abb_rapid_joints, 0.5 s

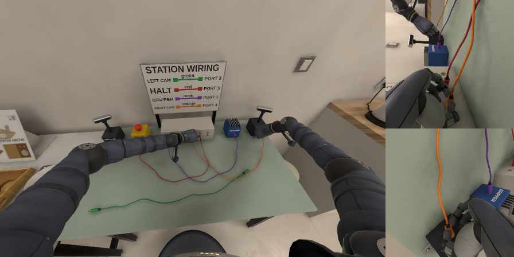R joints 50 48 -54 47 94 -50 -134, 661 -491 41, 66 -33 -68, -4 88 -47, 3, tips 20 33 107, 19 58 107, 7 45 63, -10 43 56, -22 42 51. L joints 67 16 -104 65 27 -4 -2, 655 -48 42, 70 -11 -70, 4 99 -12, 2, tips 20 -34 107, 19 -58 108, 7 -45 62, -10 -43 56, -22 -42 51. Torso joints 749. Base. Camera 125 -7 663, 70 -6 -71, -8 -100 0
T_ROB_R: MoveAbsJ [50.5,48.1,-54.2,46.6,94.1,-49.6,-134.1], vmax, fine, tool0;
T_ROB_R: g_MoveTo 3.0;
T_ROB_R: Set_thumb [20.2,33.4,106.5];
T_ROB_R: Set_index [18.8,57.5,107.3];
T_ROB_R: Set_middle [6.6,45.2,62.6];
T_ROB_R: Set_ring [-10.3,43.3,55.9];
T_ROB_R: Set_little [-21.9,41.9,50.9];
T_ROB_L: MoveAbsJ [67.0,15.5,-103.8,65.2,27.2,-4.1,-1.9], vmax, fine, tool0;
T_ROB_L: g_MoveTo 2.4;
T_ROB_L: Set_thumb [19.5,-33.9,106.8];
T_ROB_L: Set_index [18.9,-57.9,107.7];
T_ROB_L: Set_middle [6.5,-44.7,62.4];
T_ROB_L: Set_ring [-9.8,-42.7,55.8];
T_ROB_L: Set_little [-22.0,-42.0,50.6];
Set_torso [749.0];
Set_base [0.0,0.0,0.0];

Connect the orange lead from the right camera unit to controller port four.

T_ROB_R: MoveAbsJ [49.6,49.0,-54.0,48.6,94.0,-48.9,-133.1], vmax, fine, tool0;
T_ROB_R: g_MoveTo 0.3;
T_ROB_R: Set_thumb [20.2,32.3,106.8];
T_ROB_R: Set_index [18.8,58.3,107.5];
T_ROB_R: Set_middle [6.6,44.4,63.2];
T_ROB_R: Set_ring [-10.4,43.5,55.5];
T_ROB_R: Set_little [-21.4,41.5,51.4];
T_ROB_L: MoveAbsJ [66.3,16.6,-102.6,66.8,26.4,-5.3,-2.4], vmax, fine, tool0;
T_ROB_L: g_MoveTo 0.0;
T_ROB_L: Set_thumb [19.1,-33.2,107.1];
T_ROB_L: Set_index [18.8,-58.1,107.0];
T_ROB_L: Set_middle [6.5,-44.7,63.1];
T_ROB_L: Set_ring [-10.2,-42.4,56.0];
T_ROB_L: Set_little [-21.7,-42.2,51.5];
Set_base [0.5,0.0,0.1];
